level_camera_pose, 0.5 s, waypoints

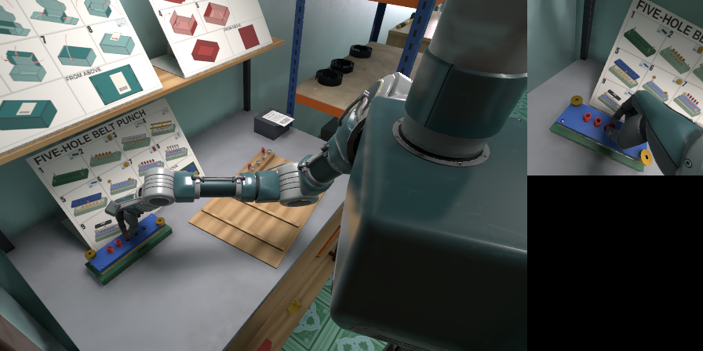R -345 658 517, -19 96 -19, -78 -3 62, 2, tips 16 33 124, 16 56 125, 6 45 63, -10 43 56, -22 42 51. Base. Camera 736, 2 66 75, 100 -3 0
R414664379481596481422497562002t500500500i500500500m500500500r500500500l500500500 B500500500

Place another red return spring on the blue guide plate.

R414666379483597484422497562000t501512497i502488495r500500501
